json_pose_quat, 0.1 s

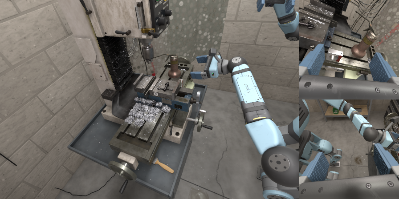R 434 -219 1293, -10 92 -39, 98 16 10, 94. L 688 -16 1088, 97 -7 -25, -2 -98 22, 94. Camera 563 650 1540, 39 -60 -70, -90 -42 -13
{"right": {"position": [0.434, -0.219, 1.293], "rotation": [0.392, -0.519, -0.651, -0.392], "gripper": 0.094}, "left": {"position": [0.688, -0.016, 1.088], "rotation": [0.092, 0.787, 0.059, 0.607], "gripper": 0.094}}

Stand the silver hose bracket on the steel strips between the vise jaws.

{"right": {"position": [0.434, -0.218, 1.292]}, "left": {"position": [0.681, -0.020, 1.064], "rotation": [0.030, 0.814, 0.038, 0.579]}}
